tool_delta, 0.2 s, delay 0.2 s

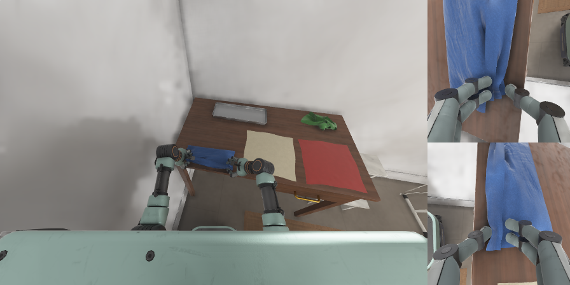R 87 733 348, -51 77 39, 18 -35 92, 19, tips 0 -19 146, 12 17 147, -12 18 147. L -148 735 392, 21 92 34, -17 37 -91, 19, tips 0 18 145, 12 -18 147, -12 -18 147. Base. Head 0 55. Camera 1558, 0 82 57, 100 0 0

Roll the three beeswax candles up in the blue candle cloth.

R503498495500500500516t500492500i500508500m500507500 L501502494500500500523t500517500i500493500m500492500 B500500500 E500500
